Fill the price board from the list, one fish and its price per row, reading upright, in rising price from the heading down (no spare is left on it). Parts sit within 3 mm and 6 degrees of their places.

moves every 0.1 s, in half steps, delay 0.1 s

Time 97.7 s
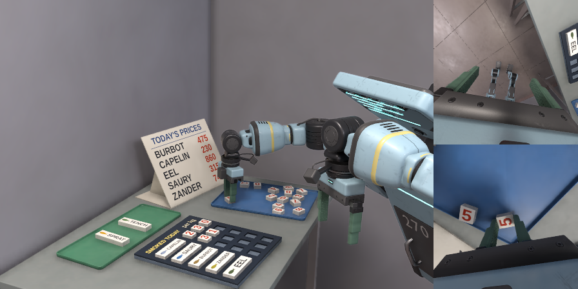C516 R515681693500600501543501410033e591618693 L566625512501600500466501594110e610581450

R500462498
R498452482498496500500
R494454463500490498500
R489464436500480498500
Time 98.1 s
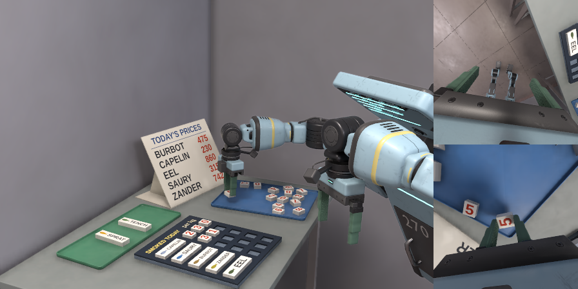C516 R514672690500600500546500411033e591617692 L567625512501600499466501594110e610581450

R486478412500474500500
R482488391500468500500
R480494379498464500500e457464475
R480502375498464500500
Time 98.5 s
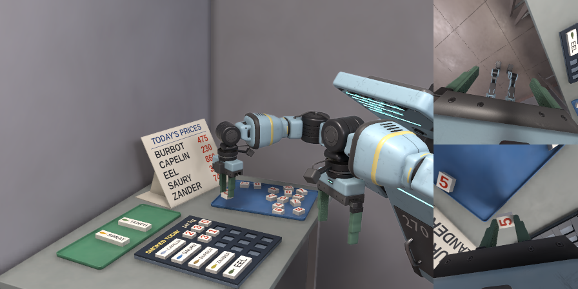C516 R510668667500600501565500424033e584610688 L567625512501600499466501594110e610581450

R480508377498464500500
R481512385500466500500
R484516397500470500500
R487516420498476500500
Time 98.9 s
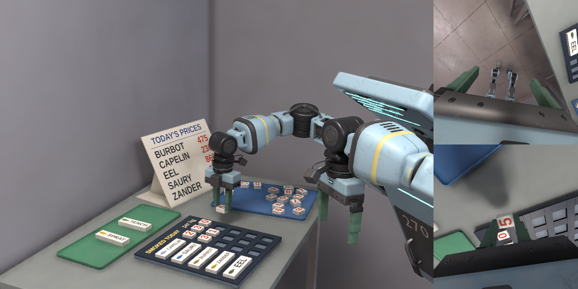C516 R506671642500600501582500443033e572602678 L566625512501600499466501594110e610581450

R491516441498482500500
R492512463498490500500
R496508479500494500500
R499504492
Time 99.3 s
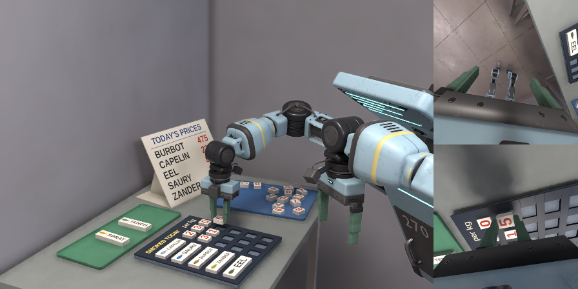C516 R505673633501600500587499451033e567600673 L566625512501600499466501594110e610581450

hold
hold
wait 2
R500512500
R500522500
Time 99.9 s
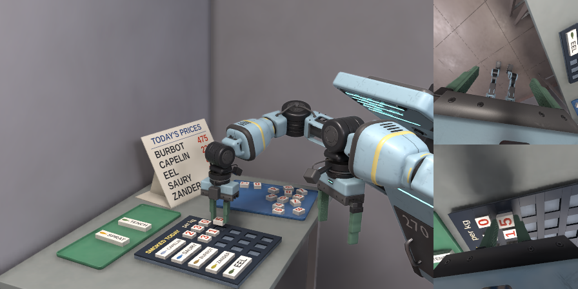C516 R505674633500600500587500451033e566600673 L566625512501600500466501594110e610581450

R500520500500498500500
R498514500
R500512500
R500510500
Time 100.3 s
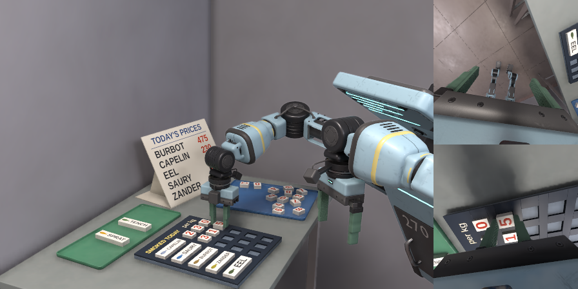C516 R505678633501600500588500452033e566601672 L567625512501600500466501594110e610581450

hold
hold
R500502500500500500510
R500502500500500500507
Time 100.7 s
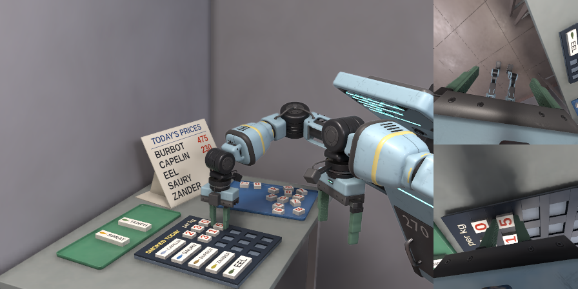C516 R505679633500600500588500452033e566601672 L567625512501600500466501594110e610581450

hold
hold
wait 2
R500484500
R502468500500500500506
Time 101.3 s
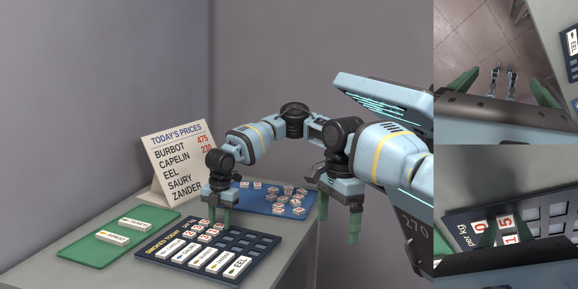C516 R505679633500600500588500452040e566601672 L567625512501600500466501594110e610581450

R511460509500502500500
R526462523
R545472544500504500500
R562482559500506500500
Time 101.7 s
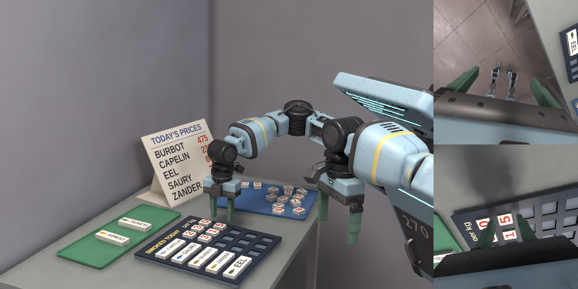C516 R508670636500600500587500451046e573601679 L566625512501600500466501594110e610581450

R577490569500506500500
R584494576500506500500
R588498579500508498500
R588502579500508498500e596612537
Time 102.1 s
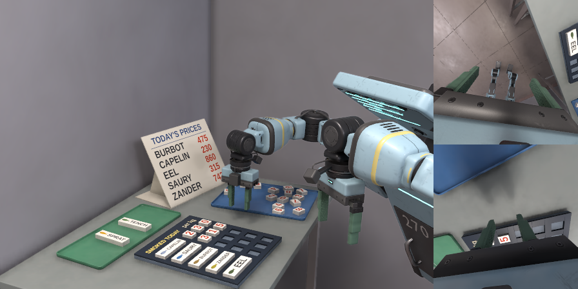C516 R525668651499600500585500447046e593619693 L567625512501600500466501594110e610581450

R586506578500506500500e596604521
R586510578500506498500e599582513
R580514572500506498500e594548509
R571520565502506498500e590518508
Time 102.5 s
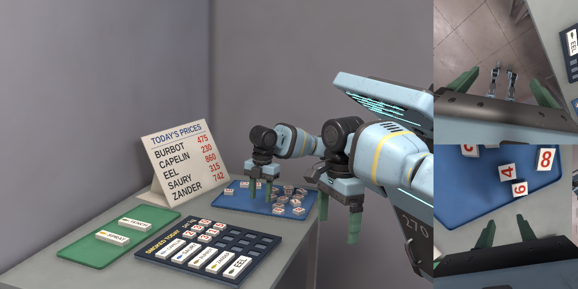C516 R544670667499600499582500443046e614637697 L566625512501600500466501594110e610581450

R556520553502506498500e576500507
R542520539e558492505
R527516525e540492503
R515510514500502500500e522494501
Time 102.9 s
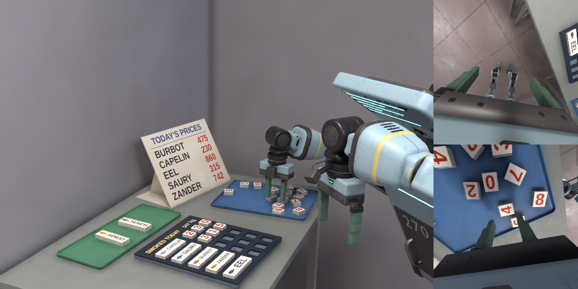C516 R555674678500600500580500440046e628637698 L567625512501600500466501594110e610581450

hold
R502502502
hold
hold
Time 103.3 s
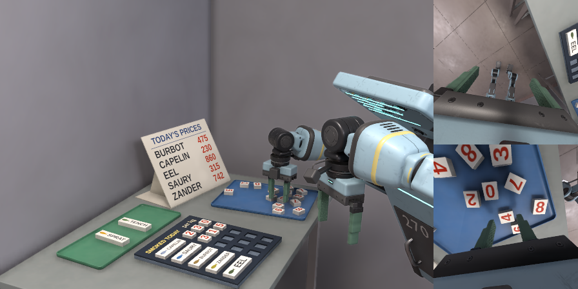C516 R557675679500600499579500439046e629637698 L566625512501600500466501594110e610581450

hold
R500510498500498500500
R500522496500496500500
R500524496
R500520498
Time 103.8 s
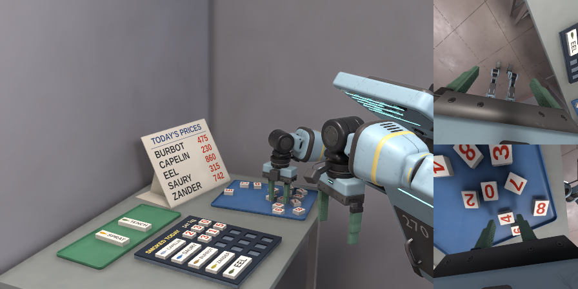C516 R557678679500600500580500441046e629637698 L566625512501600500466501594110e610581450

R500514500
R500510500
hold
hold
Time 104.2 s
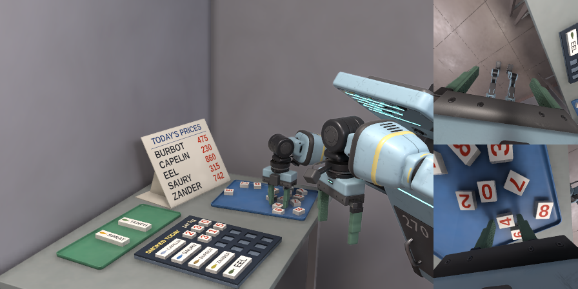C516 R557681679500600500580500441046e630637698 L566625512501600500466501594110e610581450

R500500500500500500481
hold
hold
hold
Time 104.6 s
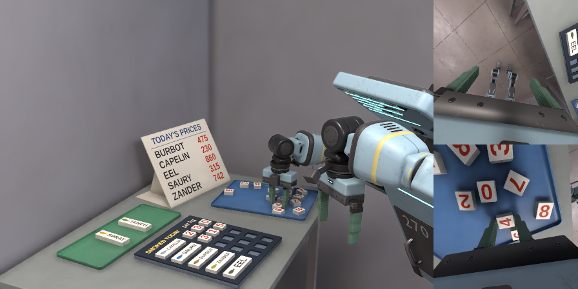C516 R557681679500600500580500441033e630637698 L566625512501600500466501594110e610581450

hold
hold
R500482500
R498462498
R490454485e481468508
